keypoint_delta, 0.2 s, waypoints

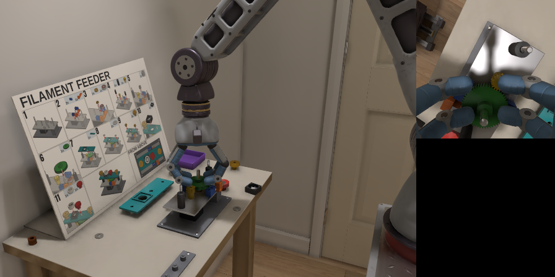R -24 415 771, 1 99 -14, -100 0 -7, 24, tips 18 -20 130, 18 20 131, -18 20 131, -18 -20 130. Base. Camera 495, 0 37 93, 100 1 0

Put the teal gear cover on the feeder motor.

R500471500495500500504500500t500500500i500500500m500499500r500500500 B500500500
